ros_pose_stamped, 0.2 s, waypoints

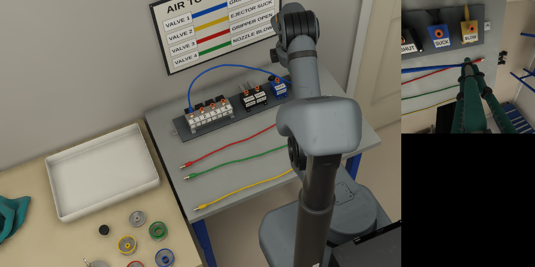R 630 -190 103, -2 -19 -98, 60 -79 14, 15. Base. Camera -339 367 1403, 57 -11 -81, -35 -93 -13
pose: {position: {x: 0.6300, y: -0.1900, z: 0.1028}, orientation: {x: 0.945, y: 0.314, z: -0.038, w: 0.089}}
gripper: {position: 0.0152}
base: {forward: 0.0000, left: 0.0000, turn_left: 0.000}

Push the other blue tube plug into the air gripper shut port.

pose: {position: {x: 0.6368, y: -0.1627, z: 0.1209}, orientation: {x: 0.970, y: 0.236, z: 0.054, w: -0.005}}
gripper: {position: 0.0059}
base: {forward: 0.0000, left: 0.0007, turn_left: 0.000}
